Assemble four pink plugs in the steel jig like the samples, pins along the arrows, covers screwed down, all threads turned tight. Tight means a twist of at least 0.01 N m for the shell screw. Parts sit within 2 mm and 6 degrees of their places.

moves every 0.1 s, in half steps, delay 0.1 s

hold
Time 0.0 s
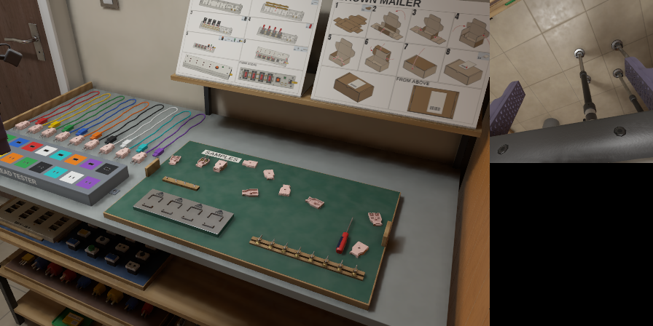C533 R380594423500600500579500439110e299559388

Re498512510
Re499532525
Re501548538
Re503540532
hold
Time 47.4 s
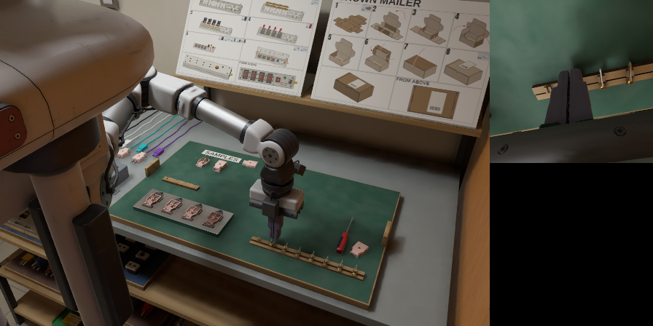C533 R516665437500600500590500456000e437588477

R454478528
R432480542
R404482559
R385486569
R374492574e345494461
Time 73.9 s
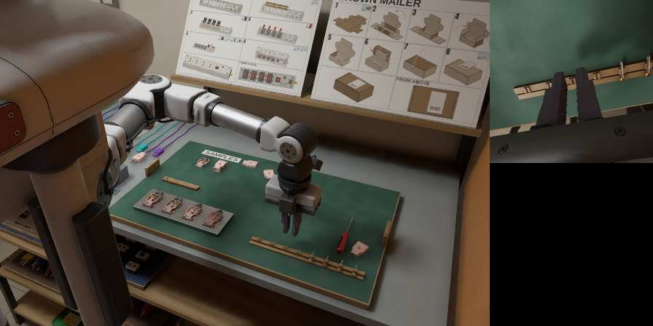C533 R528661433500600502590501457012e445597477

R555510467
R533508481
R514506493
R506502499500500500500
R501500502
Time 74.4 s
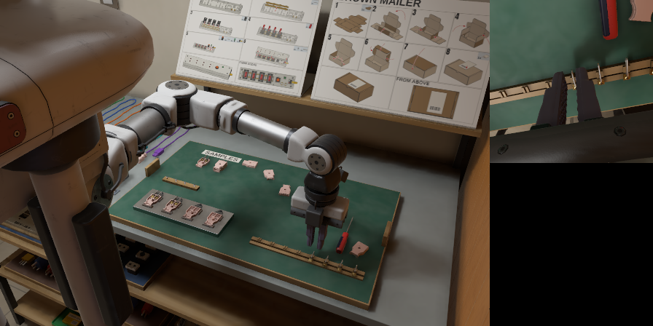C533 R538664426500600500590500456012e460598473

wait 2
R500500500
R500502500
R500510500
R500518500
R500520500
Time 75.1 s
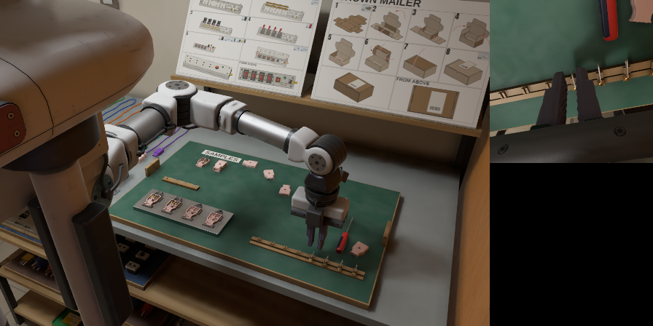C533 R538664426500600500590500456012e460599473

R500518500
R500514500
R500510500
R500506500
hold
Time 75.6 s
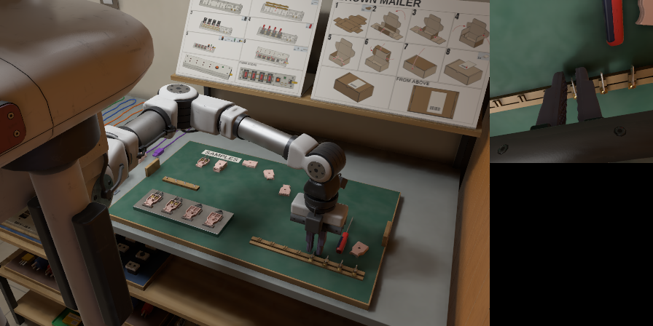C533 R538668426500600500590500456012e461601472

hold
R500500500500500500488
hold
hold
hold
hold
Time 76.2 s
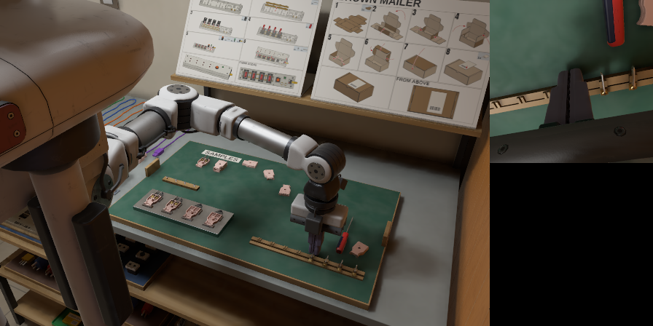C533 R538669426500600500590500456001e461601472

hold
R500494500
R500488500
R500482500
R498478501
R489476506
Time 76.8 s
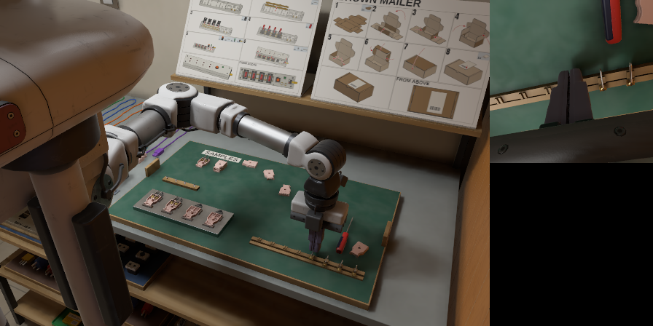C533 R538666426500600500590500456000e460600472

R478476514
R456478528
R434480541e422494523
R408482557
R390486566
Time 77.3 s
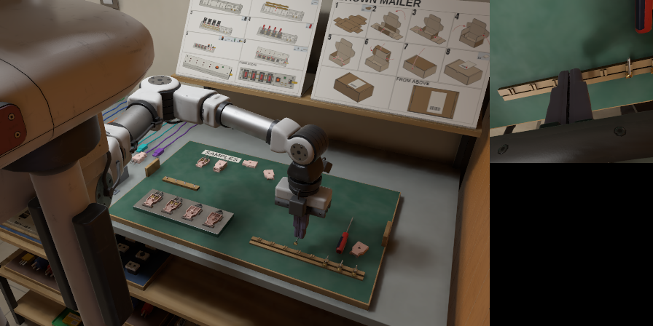C533 R527660433500600500590500456000e451597475

R379490574
R375496576
R373502577
R375506576e344502468
R377506575e351506456
